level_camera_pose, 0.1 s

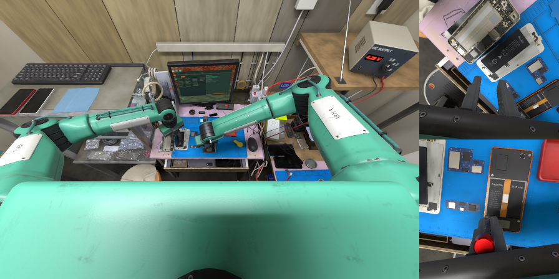R -25 701 368, -10 97 22, 96 3 29, 6. L -183 649 389, -1 100 -1, 76 1 65, 26. Base. Head 0 60. Camera 765, 0 87 49, 100 0 0
R494675342490597522596503529006 L454662347499600499576501565026 B500500500 E500500

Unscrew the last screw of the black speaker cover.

R495674342491597522596503528000 L462665355499600499586501551026
